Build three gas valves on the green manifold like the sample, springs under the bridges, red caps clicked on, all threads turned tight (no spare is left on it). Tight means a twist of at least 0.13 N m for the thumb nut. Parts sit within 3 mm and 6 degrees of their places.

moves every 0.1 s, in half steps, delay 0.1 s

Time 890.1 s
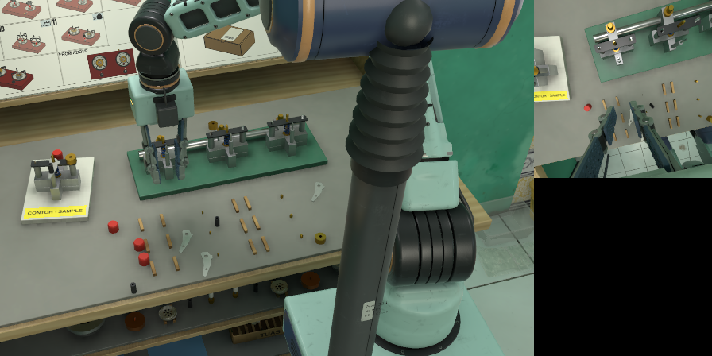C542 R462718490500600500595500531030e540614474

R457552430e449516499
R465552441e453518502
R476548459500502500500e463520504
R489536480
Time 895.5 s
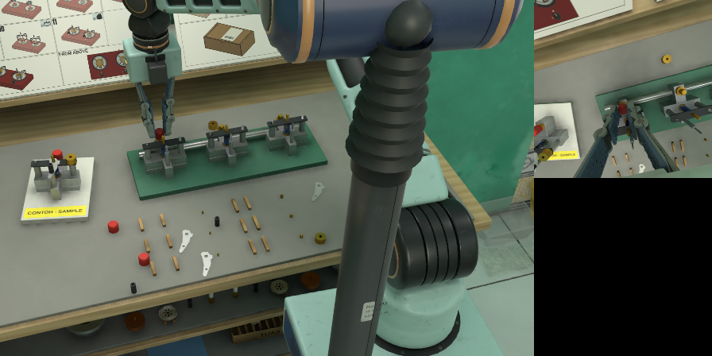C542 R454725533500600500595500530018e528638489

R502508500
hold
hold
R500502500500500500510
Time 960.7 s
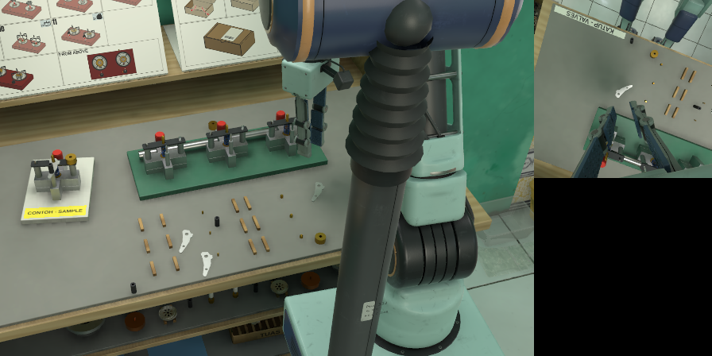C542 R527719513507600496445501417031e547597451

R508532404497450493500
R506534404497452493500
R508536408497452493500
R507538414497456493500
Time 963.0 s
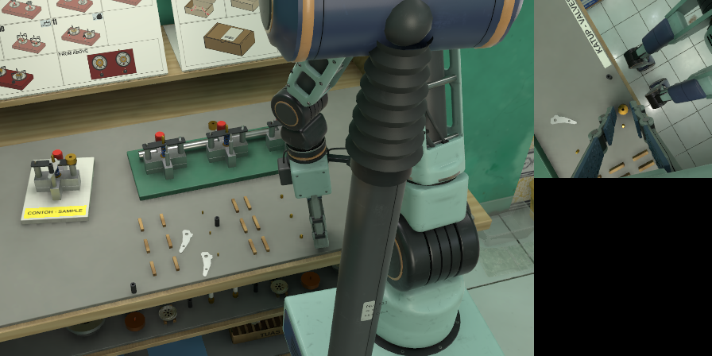C542 R530739478518598501504500400031e544594441

hold
hold
R500500500500500500469
hold
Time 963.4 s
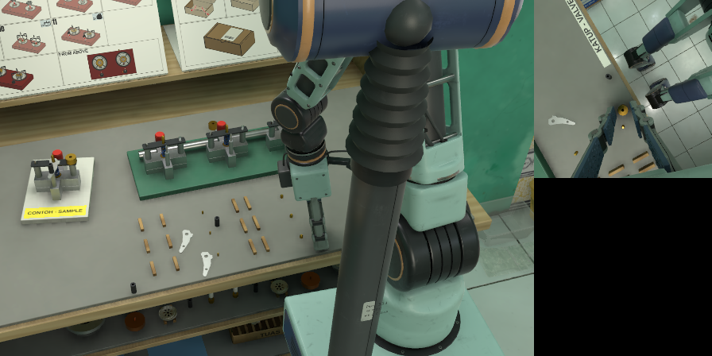C542 R530740478518598501504500400030e543595443

hold
hold
hold
hold
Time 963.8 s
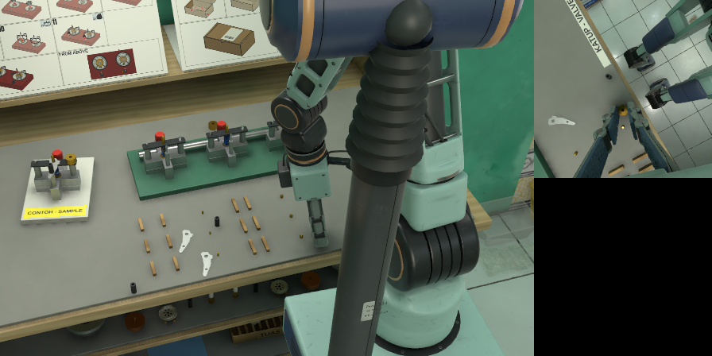C542 R530740478518598501504500400019e543595443

R500496502
R494480509500498500500
R486460522500496500500
R470450548500494500500
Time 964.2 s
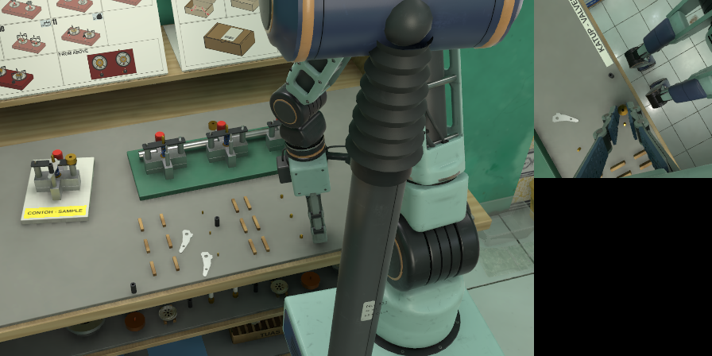C542 R528735480518598501505500400019e545594440

R455452573500490500500
R447458584500490500500e496512534
R444460588500488500500
R444464588500488500500
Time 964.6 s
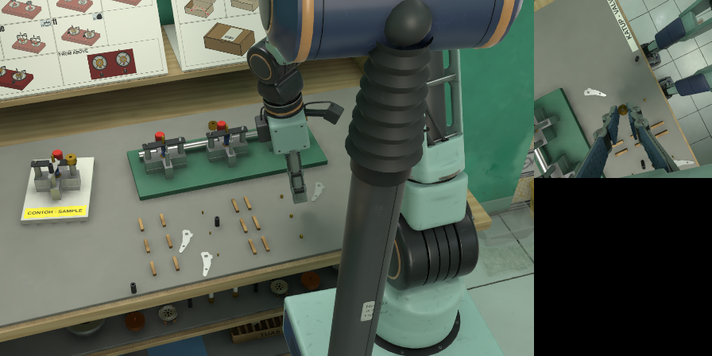C542 R518725498518598502513499401019e543596446

R442466588502488502500
R444470590502488502500
R444470592502488500500
R442476592502488500500
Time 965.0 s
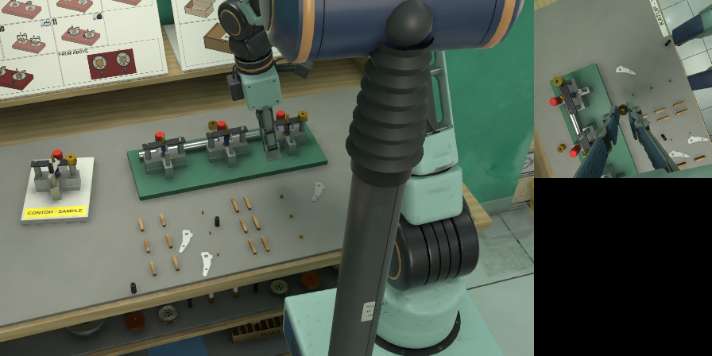C542 R505718518517598503522499402019e539602457

R442480590502488500500
R453492575502490500500
R466504555502492500500
R481510529
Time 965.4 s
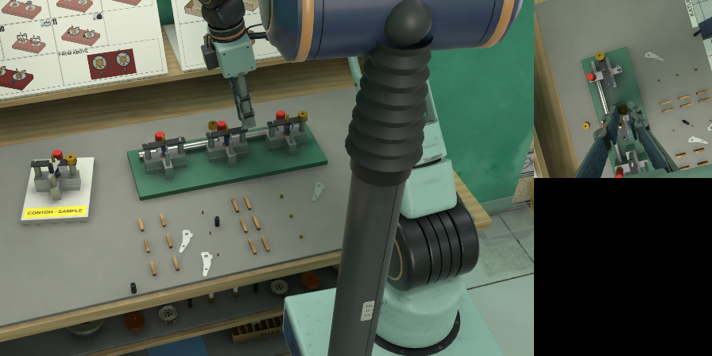C542 R495716534517598504530499404019e532611468

R495510507
R500508500
hold
hold
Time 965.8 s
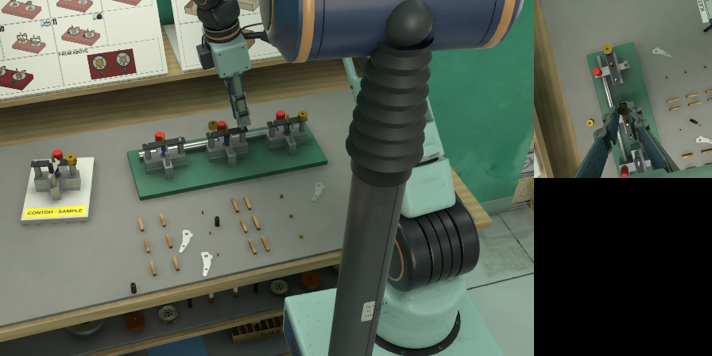C542 R494718535517598505530500405019e531612469

hold
R500506500
R500510500
R500510500
R502508500
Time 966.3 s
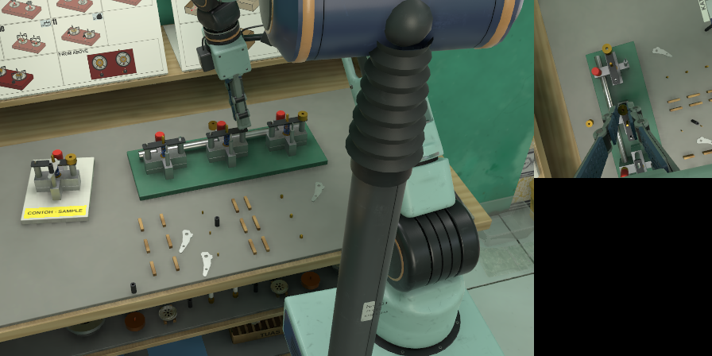C542 R494719535517598505530500405019e531613469

R502510500
R500510500
R500508500e507502505
hold
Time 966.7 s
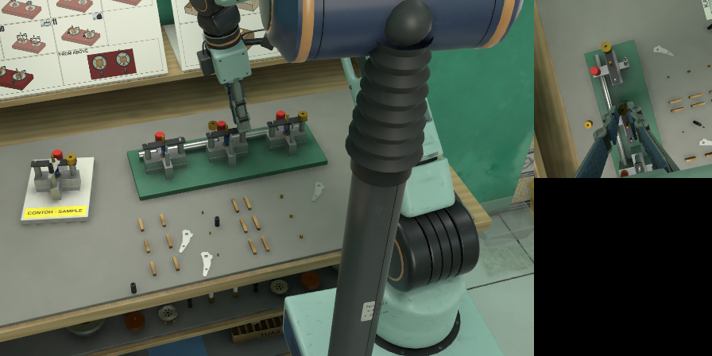C542 R494721535517598505530500405019e532613470

hold
R500506500500500500510
R500506500500500500508
R500504500
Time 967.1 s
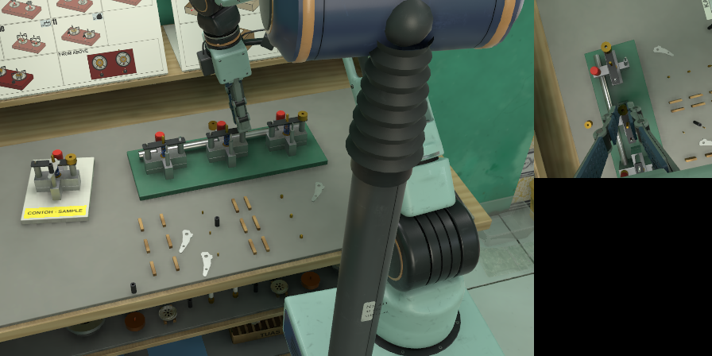C542 R494721535517598505530500405023e532614471

hold
R500498500500492502500
R502498500497456508500
R504496499494418511500
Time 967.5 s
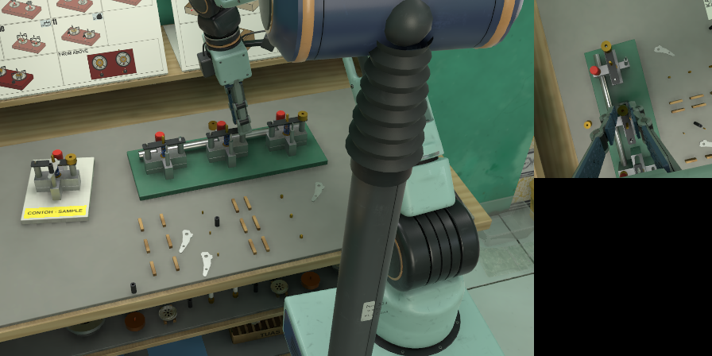C542 R494721535516598505532500405027e532613471

R506496499490400512500
R504500501488396512500
R501506504486398508500e550518531
R501508504487398506500
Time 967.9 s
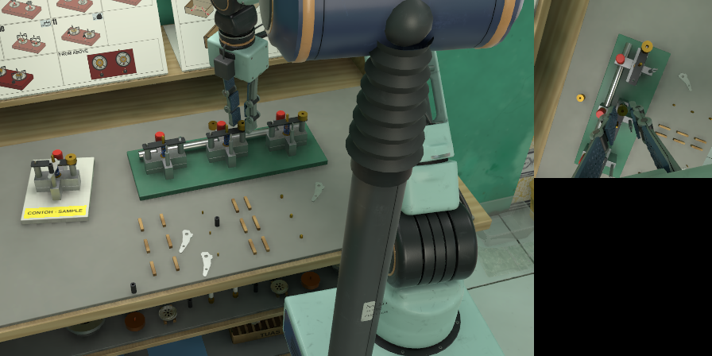C542 R495721535503600505590500457027e545612473

R502506502491398503500
R500502500496398501500
R498500500500400500500
R498500500500396500500e527518519
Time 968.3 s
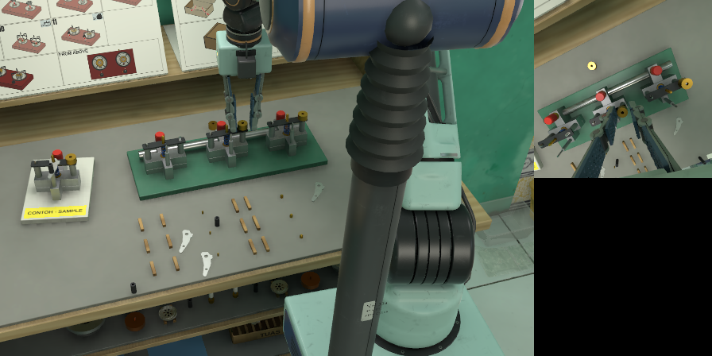C542 R495722536500600500594500533027e551617478

R500500500500398500500
R500500502500398500500
R500500500500400500500
R498500500500396500500e528520517
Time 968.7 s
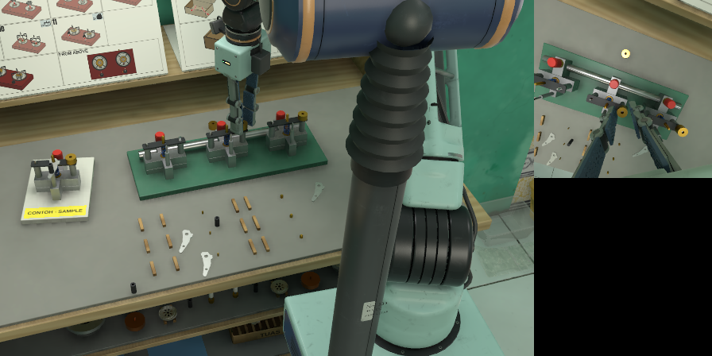C542 R495722536500600500553500585027e556620481

R500500500500398500500
R500502500500400502500
R500502498500398502500
R500500498500398500500e524526516
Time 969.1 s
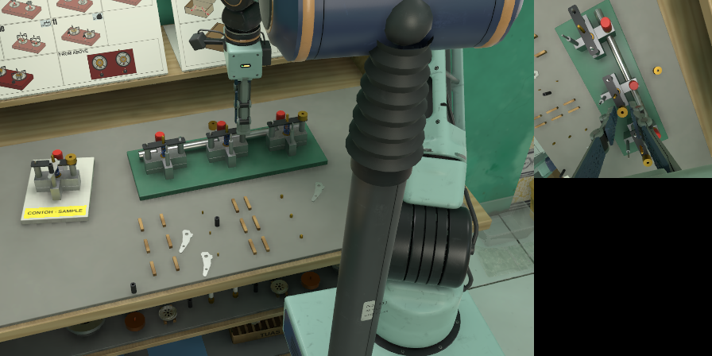C542 R495722536500600500468500595027e562625486

R500500498500398500500
R500500500500398500500
R500500500502398500500
R500500500500396500500e520528516
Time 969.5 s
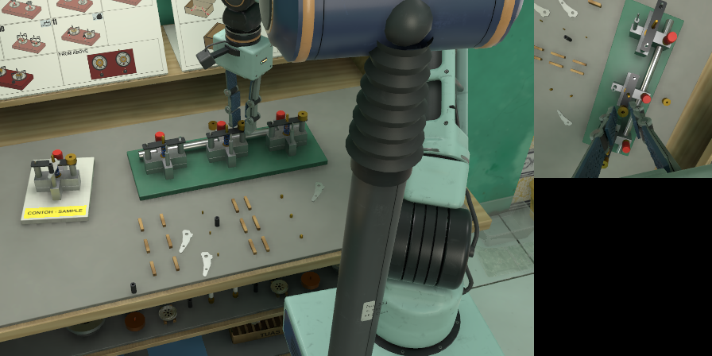C542 R495722535500600500411500545027e566630489

R500500498500396500500
R500500500500404502500
R500500500500440500500
hold
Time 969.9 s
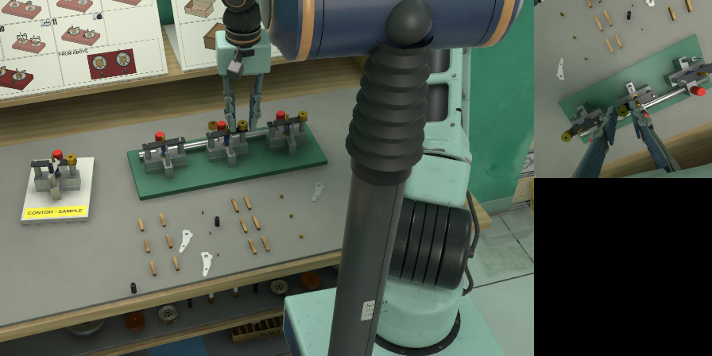C542 R495722535500600500403500475027e569635492

R498500500500498500500
hold
R500500500500508500487
R500500498500548500500e497492495
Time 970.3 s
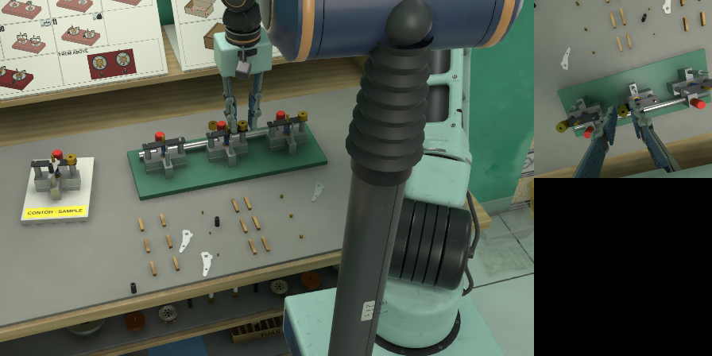C542 R495722535500600500404500472027e569635492

R500500498500588500500
R500500500500608500500
R500500500500612500500e482472485
R500500500500610500500
